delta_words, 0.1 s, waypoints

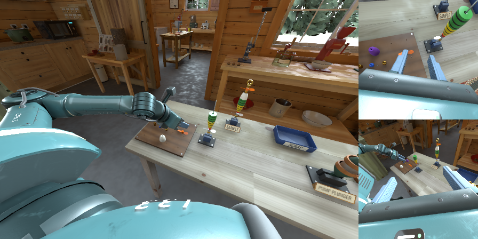R 393 113 0, -44 28 85, 88 -3 47, 110. L 10 349 379, 53 72 44, 64 0 -77, 48. Base. Head 28 41. Camera 476, 0 66 75, 100 0 0

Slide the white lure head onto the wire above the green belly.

R right 0 L left 76 down 42 away 9 ccw 21 B500500500 E499500
